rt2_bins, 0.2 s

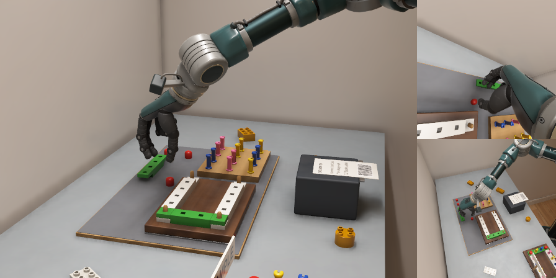R 278 -747 73, -2 1 -100, 22 -98 -2, 35, tips 15 22 124, 24 71 126, 6 72 126, -10 40 66, -22 39 59. Base. Camera 829 74 443, -60 -73 -33, -77 64 0

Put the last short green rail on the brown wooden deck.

0 119 105 128 129 128 164 162 128 128 128 128 128 128 128 128 128 128 128 128 128 128 128 128 128 128
